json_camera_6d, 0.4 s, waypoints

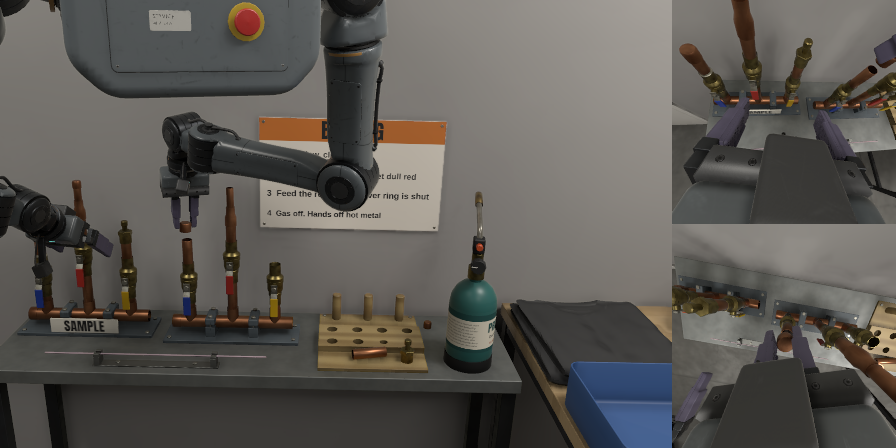R -325 -8 1383, -12 84 53, 94 -9 34, 25. L -508 45 1293, 13 34 93, 98 8 -17, 94. Base. Camera 1472, 3 -95 -32
{"right": {"position": [-0.325, -0.008, 1.383], "rotation": [-0.334, -0.536, 0.776, 0.935, -0.085, 0.344], "gripper": 0.025}, "left": {"position": [-0.508, 0.045, 1.293], "rotation": [0.134, -0.935, 0.328, 0.983, 0.083, -0.166], "gripper": 0.094}, "base": [0.000, 0.000, 0.000]}

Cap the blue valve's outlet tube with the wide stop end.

{"right": {"position": [-0.323, 0.010, 1.390], "rotation": [-0.331, -0.553, 0.765, 0.938, -0.102, 0.332], "gripper": 0.000}, "left": {"position": [-0.508, 0.045, 1.293], "rotation": [0.134, -0.935, 0.328, 0.983, 0.083, -0.166], "gripper": 0.094}, "base": [0.000, 0.000, 0.000]}
